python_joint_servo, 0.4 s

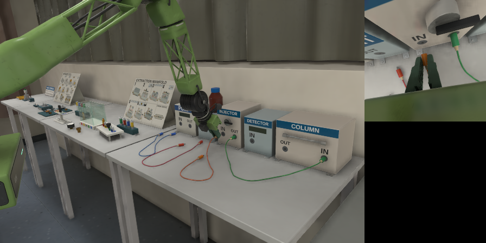R joints -14 58 107 -5 -19 2, 944 235 48, 55 17 -82, 30 -95 0, 12. Torso joints 816. Base. Camera 306 -784 489, 40 87 -28, 90 -43 -8
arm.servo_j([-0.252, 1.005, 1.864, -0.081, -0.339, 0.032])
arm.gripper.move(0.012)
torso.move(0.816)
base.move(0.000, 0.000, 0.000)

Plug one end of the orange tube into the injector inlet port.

arm.servo_j([-0.250, 1.008, 1.848, -0.087, -0.327, 0.036])
arm.gripper.move(0.000)
